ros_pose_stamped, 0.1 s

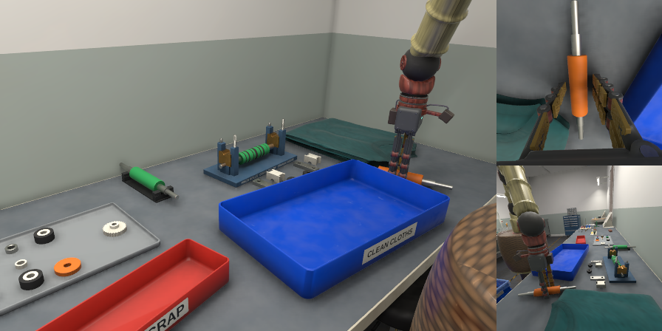R 506 -415 26, 0 0 -100, -37 93 0, 50. Base. Camera 28 470 434, 72 -58 -39, -62 -79 2
pose: {position: {x: 0.5060, y: -0.4151, z: 0.0262}, orientation: {x: 0.189, y: -0.982, z: 0.000, w: 0.001}}
gripper: {position: 0.0497}
base: {forward: 0.0000, left: 0.0000, turn_left: 0.000}

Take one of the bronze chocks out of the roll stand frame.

pose: {position: {x: 0.5053, y: -0.4151, z: 0.0519}, orientation: {x: 0.189, y: -0.982, z: 0.000, w: 0.001}}
base: {forward: 0.0002, left: 0.0001, turn_left: 0.000}
